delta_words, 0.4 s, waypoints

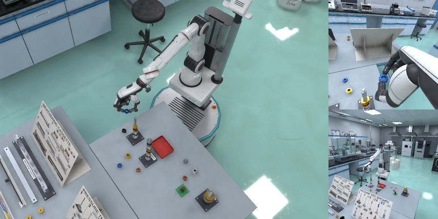R -105 1560 980, -1 90 -44, -100 -1 0, 13, tips 24 42 154, 25 88 156, 9 64 89, -14 61 79, -31 60 72. Base. Camera 1805, 6 84 54, 100 -8 0

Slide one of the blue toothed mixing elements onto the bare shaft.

R right 52 up 19 near 14 tipright 1 close 13t501508497i501492497m500500500r500500500l501500501
